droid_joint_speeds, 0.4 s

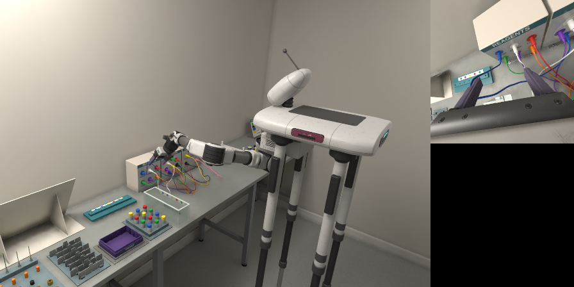R joints -78 107 94 106 103 55 153, 814 238 219, 59 15 -79, -10 -96 -25, 87. Torso joints 675. Base. Camera -398 1360 966, 55 -76 -35, -80 -60 6

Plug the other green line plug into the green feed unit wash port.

[0.03, 0.00, 0.00, 0.03, 0.02, 0.01, -0.07, 0.64, 0.000, 0.000, 0.000, 0.000]
